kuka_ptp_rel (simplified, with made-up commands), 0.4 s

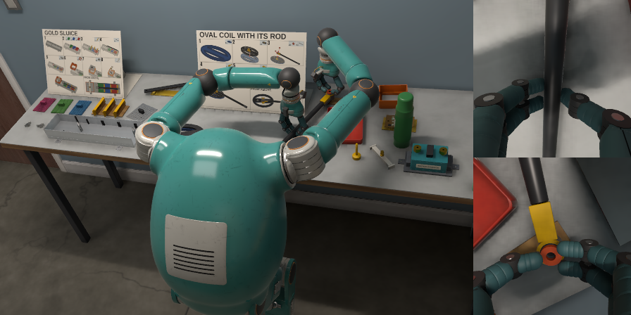R joints 110 53 -62 66 86 -98 -21, 649 -204 46, 0 1 -100, 52 85 0, 14, tips 0 -18 130, 12 13 131, -12 13 131. L joints 119 21 -70 89 -92 96 -20, 433 -116 31, 1 2 -100, -39 -92 -2, 13, tips 0 15 145, 12 -14 146, -12 -14 146. Torso joints 329. Base. Camera -858 -512 1234, 65 32 -69, 30 -94 -16

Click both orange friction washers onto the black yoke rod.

R: PTP_REL {A1 -0.19, A2 -0.37, A3 -0.30, A4 -0.26, A5 -0.45, A6 0.13, A7 0.02}
R: GRIP(0.3)
L: GRIP(0.0)
